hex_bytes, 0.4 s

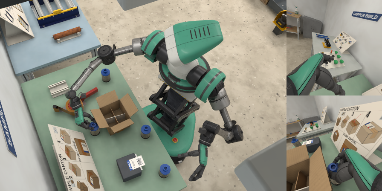R -229 1477 676, 70 71 -13, -19 1 -98, 14, tips 15 27 125, 15 68 125, 6 43 74, -10 40 66, -21 39 59. L 257 1247 363, -77 55 -32, -39 -1 92, 96, tips 15 12 123, 21 -106 124, 4 -106 125, -13 -107 122, -28 -104 102. Base. Camera 1577, 4 86 51, 100 -5 0

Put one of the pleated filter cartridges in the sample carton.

7F67F97B8800800800FFF80E8917E480E7797E28028017BA8057FF7C68058167CD800800800800800800000800800800800800800800800800800800800800800800800800800
